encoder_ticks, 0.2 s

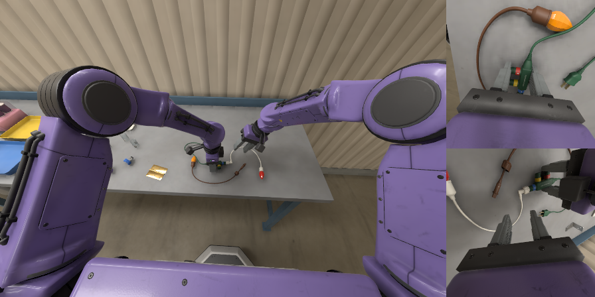R joints 135 0 15 92 37 -45 -3, 546 -53 82, 5 46 -89, -11 89 45, 40. L joints 131 -6 25 95 -15 -48 -29, 492 71 15, 0 4 -100, 99 12 1, 39. Torso joints 732. Camera 126 4 593, 63 3 -78, 5 -100 0
3586,2045,2223,3096,2470,1534,2019,40,3533,1984,2334,3131,1881,1506,1722,39,732

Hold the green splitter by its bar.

3592,1899,2174,3039,2455,1455,2151,40,3532,1983,2334,3129,1882,1505,1722,58,732
